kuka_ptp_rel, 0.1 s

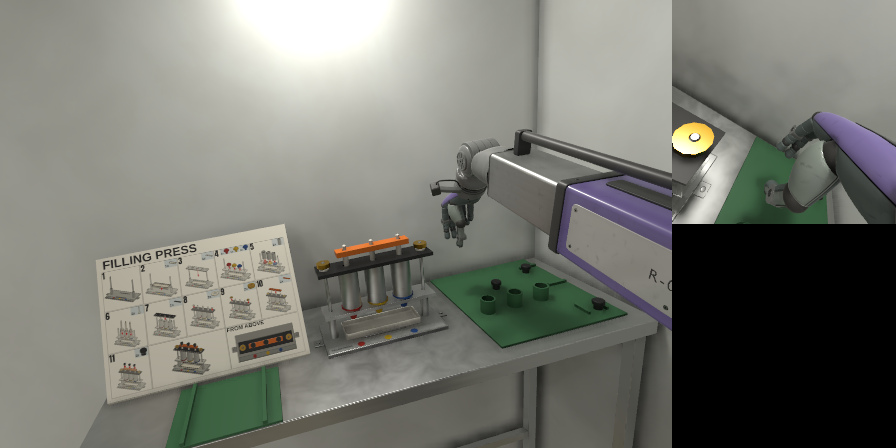R joints 2 98 152 -2 -61 4, 789 -16 1039, 0 0 -100, 100 -9 0, 41, tips 15 19 122, 24 76 123, 6 74 123, -9 32 78, -18 33 70. Torso joints 650. Base. Camera 8 356 1366, 95 -12 -29, -16 -98 -14

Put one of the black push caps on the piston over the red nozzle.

PTP_REL {A1 1.72, A2 -1.03, A3 4.7, A4 0.82, A5 0.93, A6 -1.15}
GRIP(39.0)
